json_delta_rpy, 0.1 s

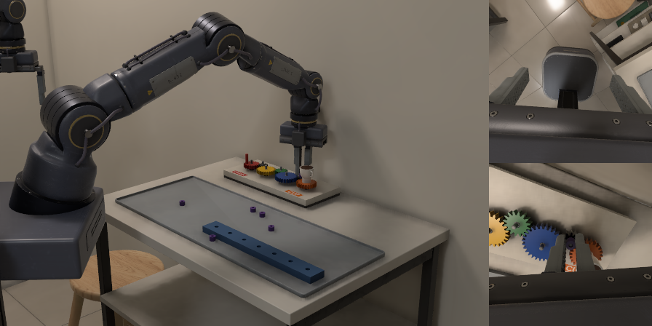R 391 -687 60, 0 0 -100, -42 -91 0, 12. L 445 27 242, 0 0 -100, 0 -100 0, 110. Base. Camera -1173 -498 615, 95 -2 -32, -3 -100 -1

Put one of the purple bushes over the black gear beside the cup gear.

{"right": {"grip": 0.25}}
